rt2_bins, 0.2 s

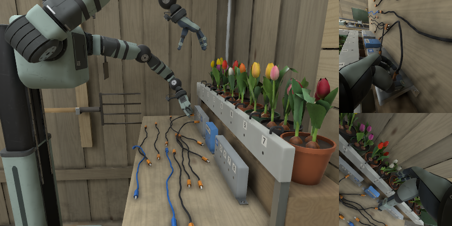R 550 81 1209, 0 0 -100, 100 0 0, 81, tips 13 -10 103, 18 89 104, 3 90 105, -11 90 102. L 589 354 844, 50 9 -86, 2 99 12, 10, tips 16 -23 90, 15 -54 91, 5 -37 54, -8 -36 48. Base. Camera 405 -891 1198, 5 96 -26, 100 -6 -1

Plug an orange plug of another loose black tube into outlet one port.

0 128 128 128 128 128 128 0 128 128 128 128 128 128 128 128 128 128 128 128 126 128 129 128 128 128 221 128 127 129 128 128 128 128 128 130 128 128 130 128 128 128
